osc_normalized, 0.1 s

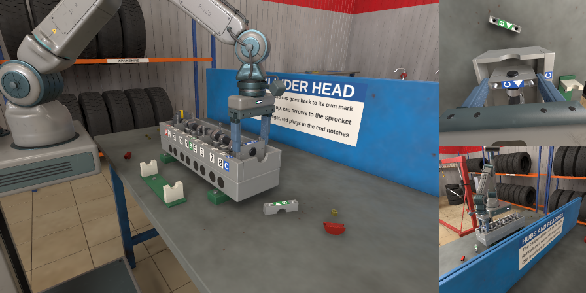R 481 -400 949, 1 -1 -100, -100 0 -1, 83. Base. Camera 78 -841 1156, 54 77 -34, 82 -57 -1

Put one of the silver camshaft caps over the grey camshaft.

[0.001, 0.000, -0.002, 0.000, 0.000, 0.000, -0.74, 0.000, 0.000, 0.000]
